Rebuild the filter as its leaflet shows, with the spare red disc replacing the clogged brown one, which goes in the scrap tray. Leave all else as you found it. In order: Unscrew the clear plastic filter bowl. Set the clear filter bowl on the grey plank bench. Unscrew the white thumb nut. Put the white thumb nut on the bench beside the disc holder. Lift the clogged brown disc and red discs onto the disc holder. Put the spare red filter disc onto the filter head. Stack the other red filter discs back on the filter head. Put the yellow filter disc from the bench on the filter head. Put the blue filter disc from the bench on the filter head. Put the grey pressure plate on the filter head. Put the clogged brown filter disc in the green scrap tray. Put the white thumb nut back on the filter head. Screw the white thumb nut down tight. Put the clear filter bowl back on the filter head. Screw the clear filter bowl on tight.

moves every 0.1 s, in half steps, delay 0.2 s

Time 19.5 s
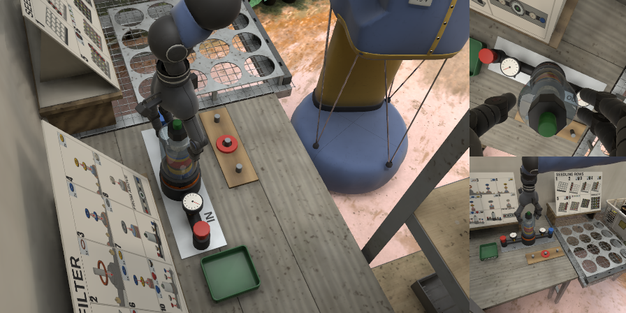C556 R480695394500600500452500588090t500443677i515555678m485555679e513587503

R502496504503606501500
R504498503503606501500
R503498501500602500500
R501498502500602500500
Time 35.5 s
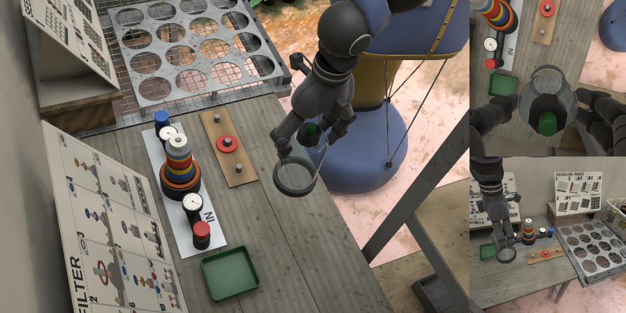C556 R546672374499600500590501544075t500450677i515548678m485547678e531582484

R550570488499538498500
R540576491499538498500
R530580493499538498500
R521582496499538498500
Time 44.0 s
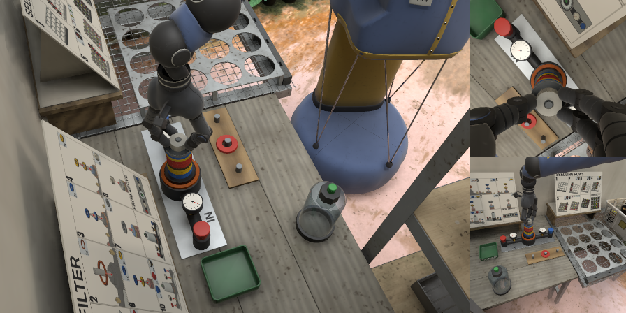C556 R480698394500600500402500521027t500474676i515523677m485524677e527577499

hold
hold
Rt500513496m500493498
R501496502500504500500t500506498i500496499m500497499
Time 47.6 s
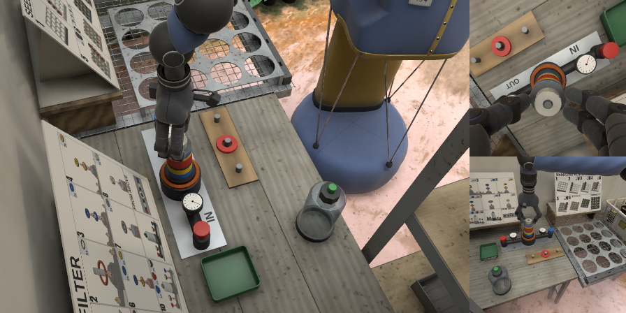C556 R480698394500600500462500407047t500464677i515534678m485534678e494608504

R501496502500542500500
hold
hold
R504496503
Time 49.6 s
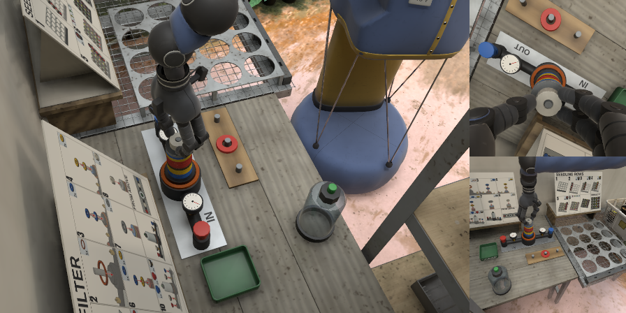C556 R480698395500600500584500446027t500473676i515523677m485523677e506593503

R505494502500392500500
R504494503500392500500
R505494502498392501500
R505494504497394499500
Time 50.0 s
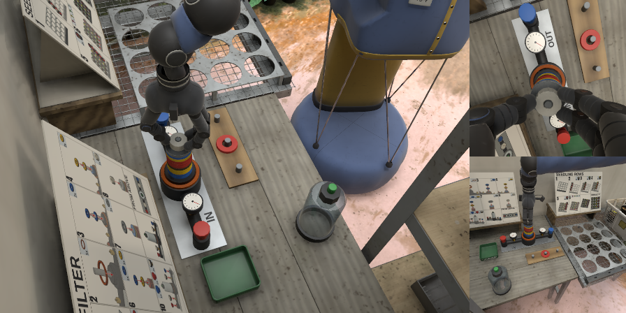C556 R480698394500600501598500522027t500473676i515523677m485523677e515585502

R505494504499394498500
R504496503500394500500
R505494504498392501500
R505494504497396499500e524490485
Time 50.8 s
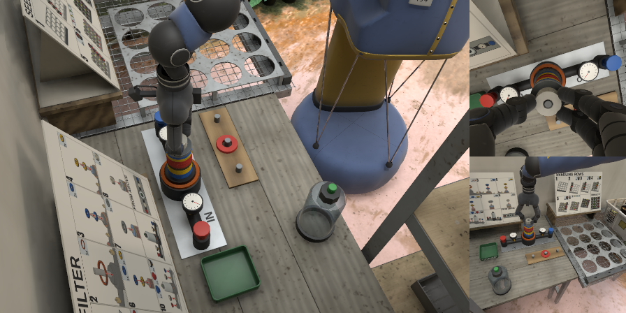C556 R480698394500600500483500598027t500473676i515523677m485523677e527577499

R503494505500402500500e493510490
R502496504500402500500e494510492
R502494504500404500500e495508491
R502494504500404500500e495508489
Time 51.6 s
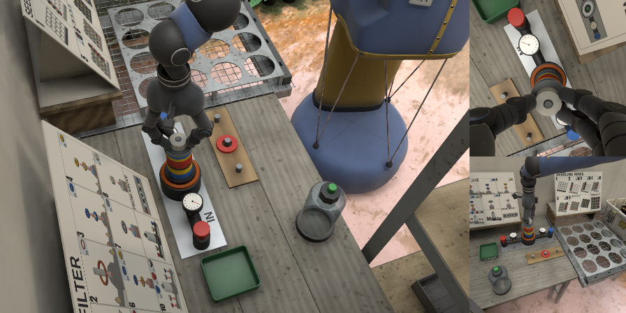C556 R480697394500600500400500499027t500473676i515523677m485523677e527577499

R502496504500498500500
hold
hold
R501496502500502500500t500510497i500494499m500494499
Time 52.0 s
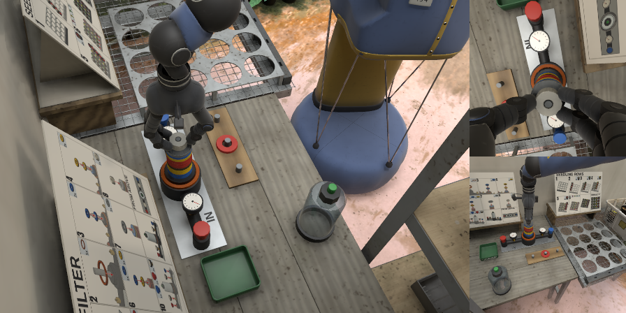C556 R480697394500600500400500491027t500473676i515523677m485523677e528577499

R501496502500506500500t500503499i500498499m500498499
R502496504500514500500t500499500i500501500m500501500e483514493
R502496504500526500500t500498500i500502500m500502500e466524499
R502496504500554500500t500497500i500504500m500503500e450536503
R501496502500580500500t500496500i500505500m500505500
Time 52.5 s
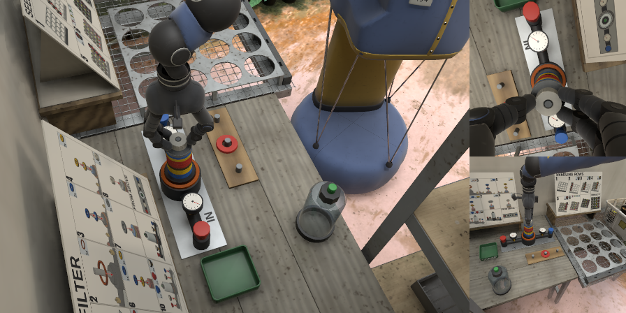C556 R480697395500600500400500498030t500472676i515524677m485524678e525578500

R503496501500596500500t500493500i500509500m500508500
R504496500501604502500i500507500
R504496503503606501500t500498500e457542495
R501496502502606499500
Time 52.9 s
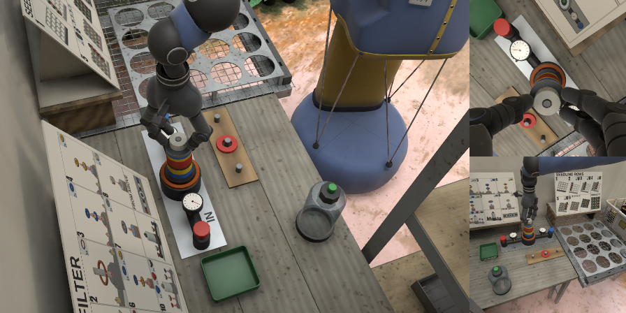C556 R480697395500600499416501554043t500465676i515531677m485531678e515584502

R501498502500604500500m500501500
R504498503501604502500
R504496503501598502500e479528490
R503496501500590500500
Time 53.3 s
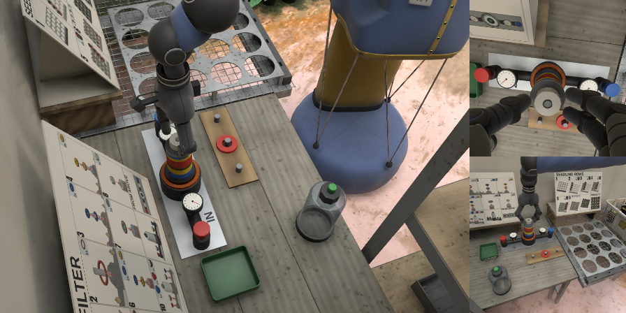C556 R480697394500600499478501598046t500465676i515534677m485533678e507592504

R501496502500588500500
R502496504502596499500
R502498504502602499500
R503498501500602500500
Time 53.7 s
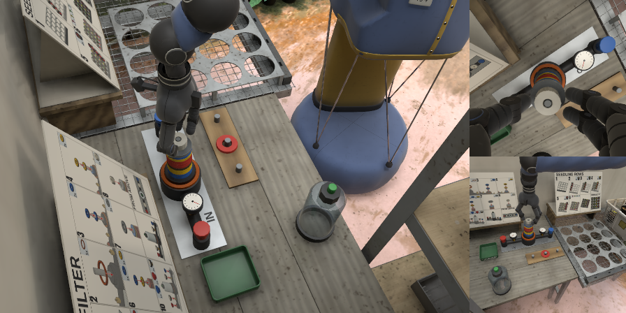C556 R480697395500600500545501589046t500465676i515534677m485534678e502597504

R503496501500600500500
R504496503500600500500
R504496503500600500500
R502496504502602499500
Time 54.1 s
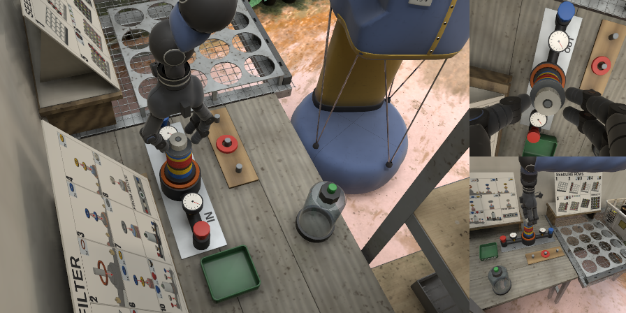C556 R480697394500600499594500535046t500465676i515534677m485534678e498603505

R501496502502600499500
R503498501501594502500
R504498503501590502500e499508489
R502496504500588500500e509492491
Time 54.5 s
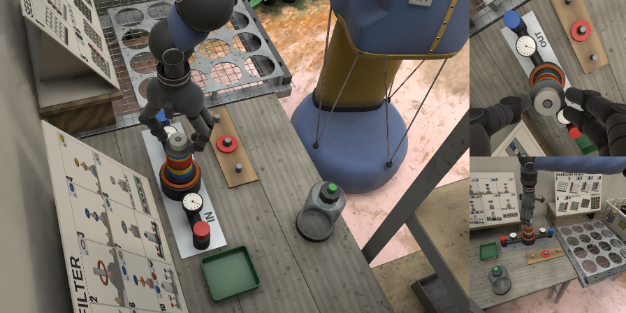C556 R480697394500600500593500463046t500465676i515534677m485534678e495607504

R502494504500588500500
R504494503500588500500
R501498502500588500500e503502492
R501498502500588500500
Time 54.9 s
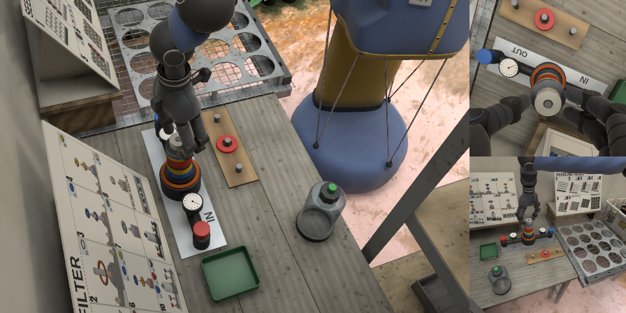C556 R480697395500600500551500414046t500465676i515534677m485534678e495607504

R504494503500586500500
R502496504500586500500e501504493
R501496502500590500500e507494492
R504494503500596500500
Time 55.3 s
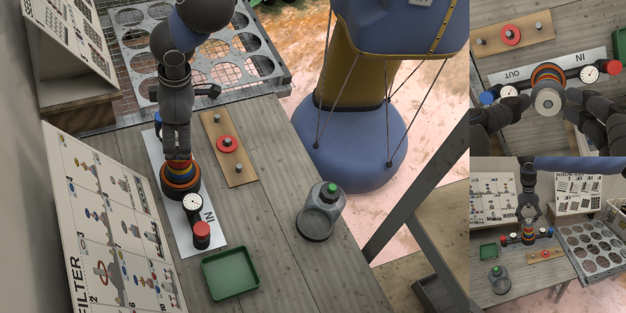C556 R480697394500600500489500401046t500465676i515534677m485534678e495606504

R504496503500584500500
R501498502500546500500
R501498502
R504496503498502501500
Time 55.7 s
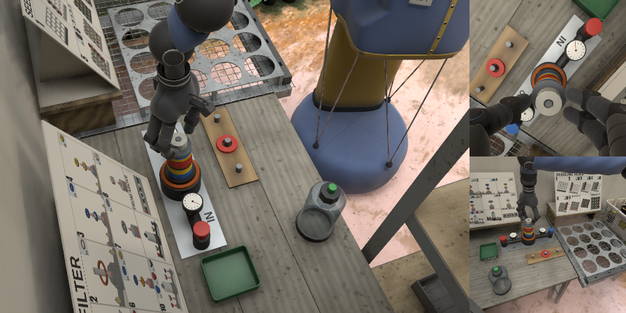C556 R480697394500600500433501425046t500465676i515534677m485534678e495607503

R504496503
hold
R501496502500498500500t500506500i500494500m500494500
R501496502500496500500t500512500i500489500m500489500e510494488
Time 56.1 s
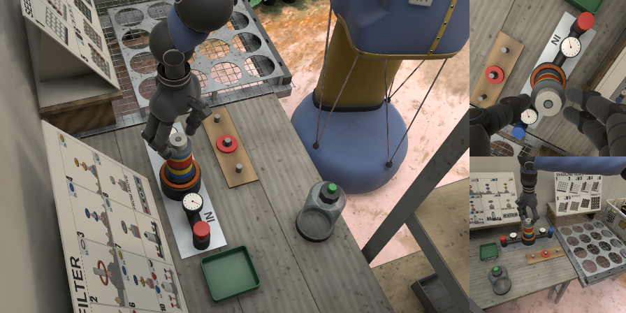C556 R480697394500600500432500427046t500465676i515534677m485534678e494608504

R501496502500494500500t500511500i500489500m500489500e513490491
R502496504500494500500t500501500i500501500m500501500
R501496502500480500500t500504498i500501499m500501499
R501496502500444500500t500509496i500496498m500496498
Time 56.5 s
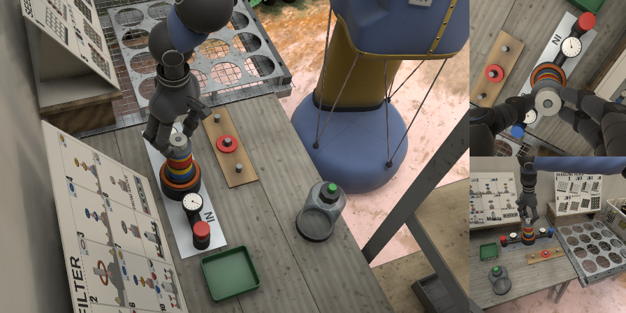C556 R480697394500600500434500425030t500472677i515525678m485525678e496605504

R501496502498412501500t500513495i500492498m500492497
R501494502498400501500
R501494502500396500500t500514496i500493499m500492499
R503494501500396500500m500492498
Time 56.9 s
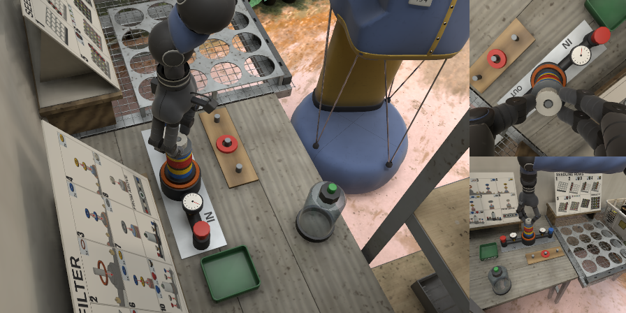C556 R480697395500600500474500404028t500473676i515524676m485524676e499602504

R503494501498396501500
R503496501498394501500i500493498
R503496501500394500500
R503496501500394500500
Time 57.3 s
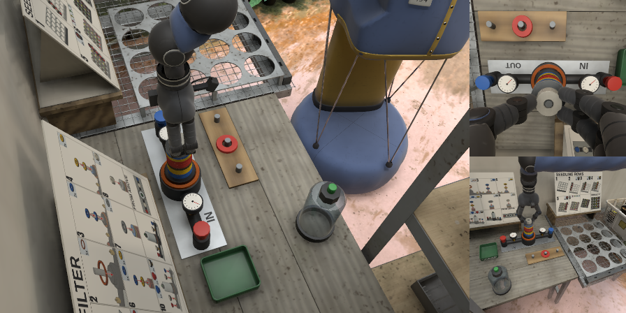C556 R480697395500600500547500412027t500474676i515524677m485524677e503596504

R504496500500392500500
R504496503498392501500
R504496503498392501500
R504496503499394498500e537470485
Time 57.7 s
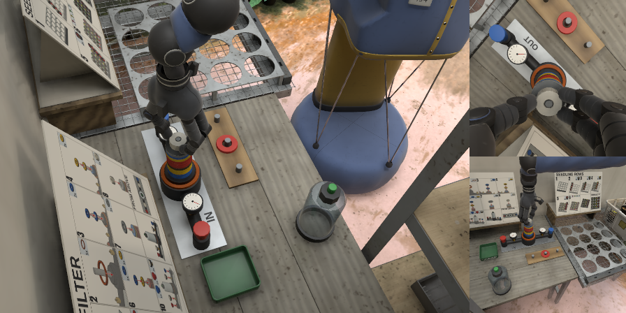C556 R479697394500600500596500471027t500474676i515523677m485524677e510589503

R505496502500394500500
R506496504498392501500
R505496504498392501500
R505496504499392498500
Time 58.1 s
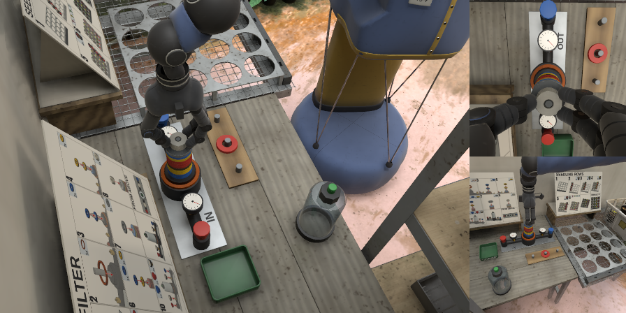C556 R479697394500600500588500547027t500474676i515523677m485524677e520581501

R505496504500392500500
R505496504500396500500e518494486
R505496504499402498500e496506493
R503496505499404498500e491510496
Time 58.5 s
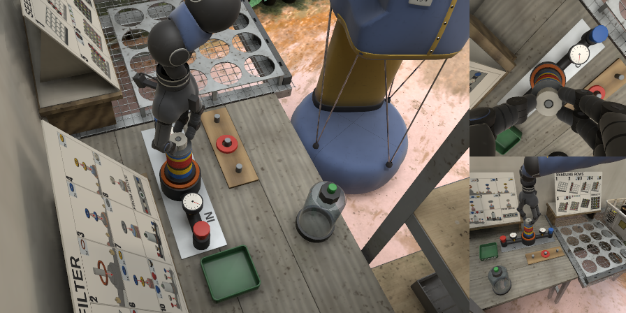C556 R480697394500600500528500596027t500474676i515523677m485523677e528577498

R503496505498402501500e495508494
R503496505500402500500e494508492
R503496505500404500500e495510489
R502496504500404500500e495510489
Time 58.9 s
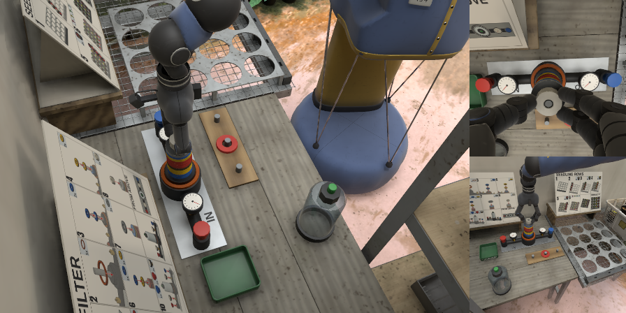C556 R480697394500600500458500591027t500474676i515523677m485523677e527577499

R500496504500404500500e495510489
R500496504500402500500e493508490
R500496504500402500500e493508490
R500496504500410500500e495510489
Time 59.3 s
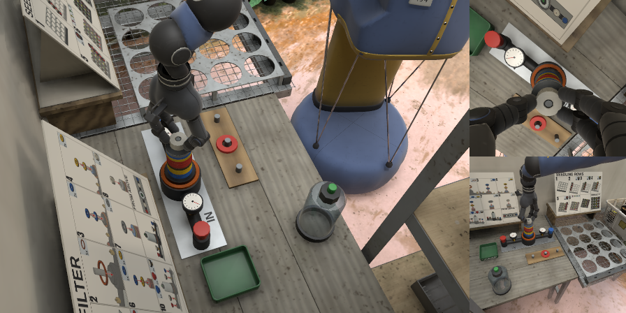C556 R480697394500600500409500541027t500474676i515523677m485523677e527577499

R499496503500444500500
R501496502500478500500
hold
hold
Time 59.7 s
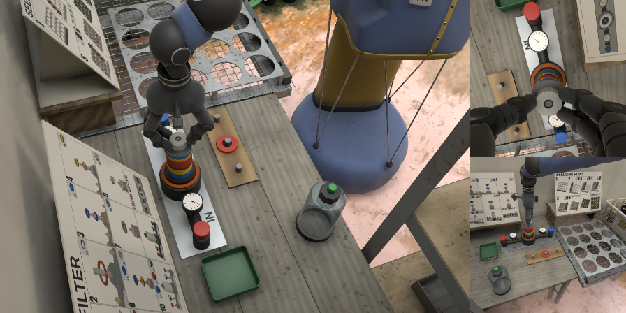C556 R480697394500600500401500490027t500474676i515523677m485524677e528577499

R499496503500504500500t500510497i500494499m500494499
R499496503500508500500t500504499i500498500m500498500
R499496503500514500500t500499500i500501500m500501500
R499496503500526500500t500498500i500502500m500502500
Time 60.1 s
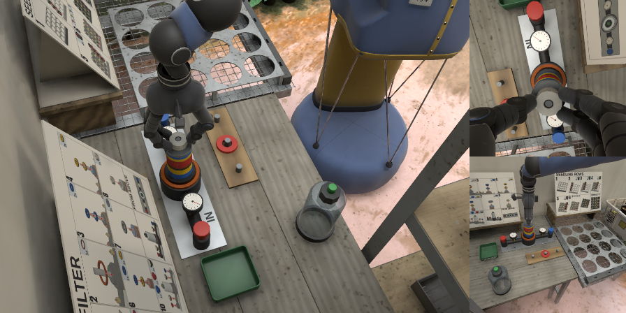C556 R480697394500600500400500490028t500473676i515523677m485524677e527577499

R502498504500558500500t500497500i500504500m500504500
R504498503500590500500t500497500i500505500m500505500e454534506
R501498502500606500500t500494499i500507500m500507500
R501496502501606502500t500495500i500506501
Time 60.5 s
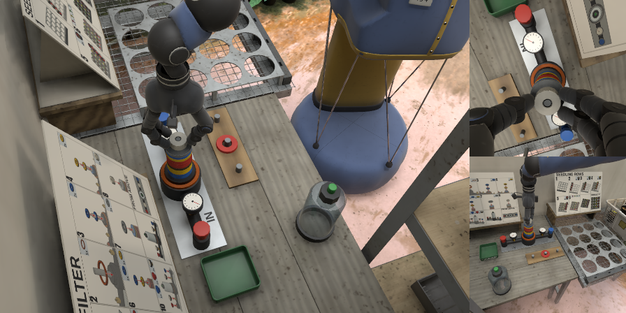C556 R480697395501600500402500521034t500470677i515526677m485527677e522580501

R503496501501606502500t500497500m500504501
R505494502501606502500i500503500
R504496503500606500500e455544496
R502496504502606499500i500501500m500501500
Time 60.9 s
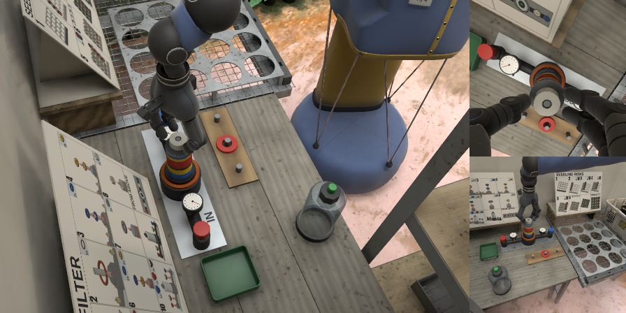C556 R480697394500600500446500584045t500465676i515533678m485533678e513586503

R499498503502606499500
R503498501500606500500
R504498503501606502500
R502496504503606501500
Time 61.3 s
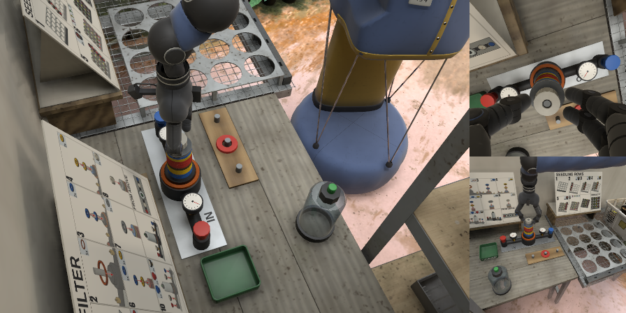C556 R479697394500600500521500598047t500465676i515534678m485534678e505594504

R503496501502604499500
R503498501500602500500
R502496504500602500500
R502496504500602500500
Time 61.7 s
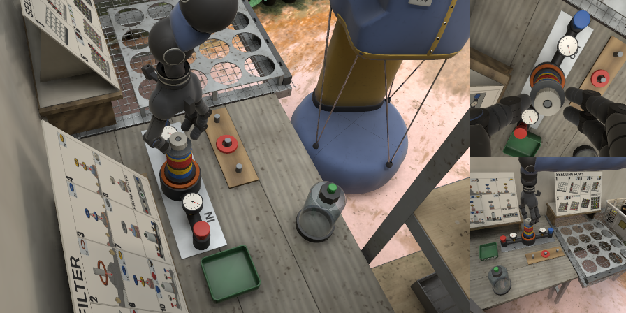C556 R480697394500600500583500555047t500465676i515534678m485534678e500600504

R503496501500602500500
R503498501502600499500
R502496504503596501500
R502498504501592502500e499506489
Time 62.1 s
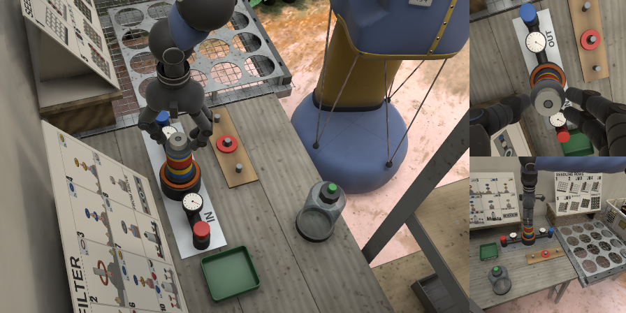C556 R480697394500600499599500484047t500465676i515534678m485534678e496605504

R504496503500590500500
R504494503500588500500e498508492
R501498502500588500500e504500491
R503496501500588500500
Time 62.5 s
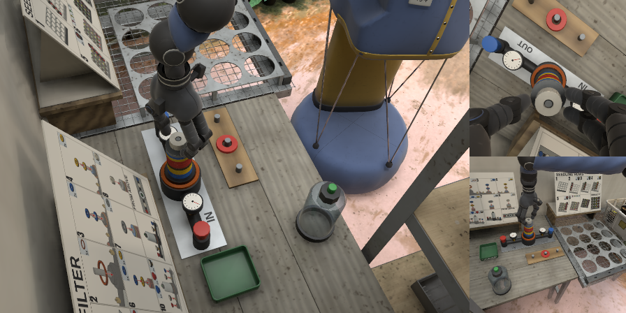C556 R480697395500600500566500425047t500465676i515534678m485534678e495606504

R504494503500588500500
R502498504500588500500e502502495
R501496502500588500500
R503494501500588500500
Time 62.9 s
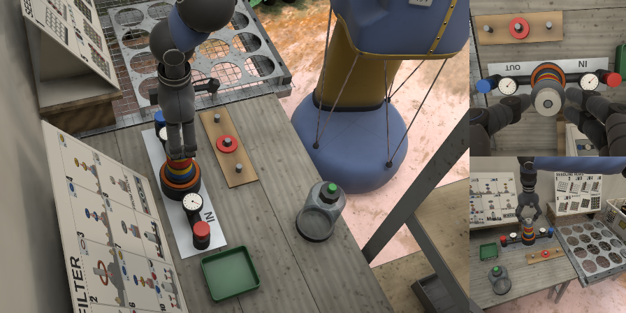C556 R480697394500600500508500400047t500465676i515534678m485534678e496606504

R502498504500590500500e501502493
R502498504500588500500
R504492503498562501500
R501496502500528500500
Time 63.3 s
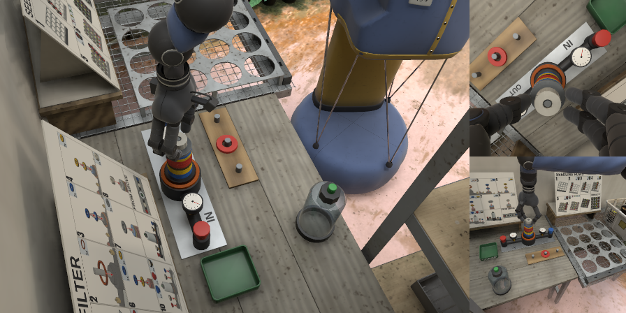C556 R480697395500600501445501416047t500465676i515534678m485534678e496605504

R501496502500506500500
hold
Rt500501500i500499500m500498500
R504496503500498500500t500510500i500490500m500490500e509494491
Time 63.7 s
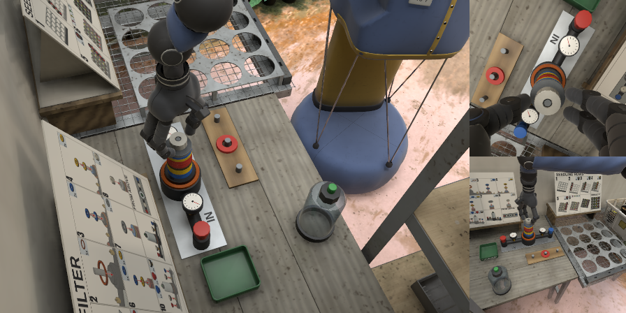C556 R480697394500600500429500429047t500465676i515534678m485534678e495606504

R504496503500496500500t500512500i500488500m500488500e513488491
R504496503500494500500t500504500i500497500m500497500e510492493
R501496502498492501500t500503499i500499499m500499499
R501498502498466501500t500507497i500496498m500496498
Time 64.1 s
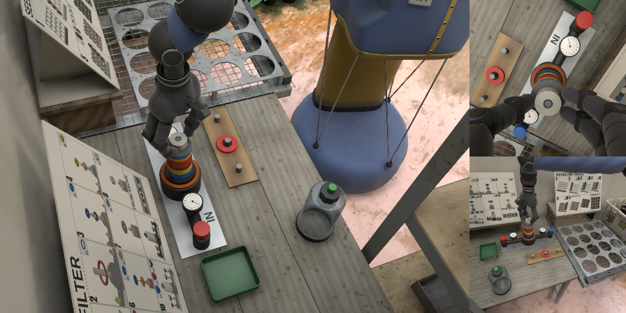C556 R480697395500600501431501428031t500472677i515525678m485525678e497604504

R501498502500428500500t500513495i500491497m500491497
R501496502500404500500
R503496501500398500500t500514496i500491498m500491498
R501494502500396500500
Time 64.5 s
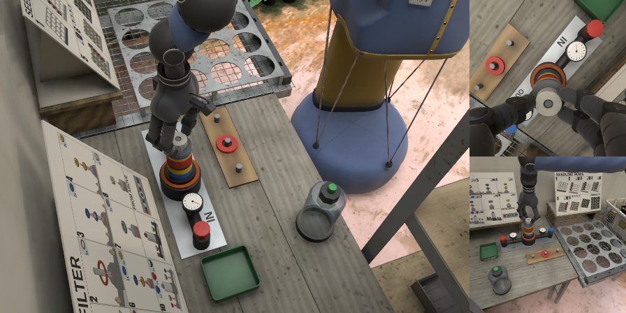C556 R480697395500600500460500408028t500473676i515524677m485524677e499601504

R501494502498396501500
R503496501498396501500
R503496501500394500500
R503496501500392500500e536470486
